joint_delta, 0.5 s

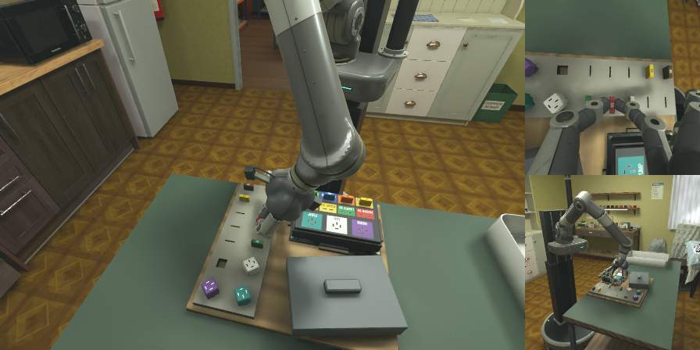R joints 8 53 38 105 -89 74 -149, 574 69 81, 6 -45 -89, -95 -30 9, 2, tips 0 -15 175, 30 120 161, 0 11 178, -30 120 161. Torso joints 836. Base. Camera 898 282 580, -61 -41 -68, -54 84 -1

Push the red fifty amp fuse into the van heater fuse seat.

R458443560541542564526498t500522490i500485510m500467481r500489509 B500500500
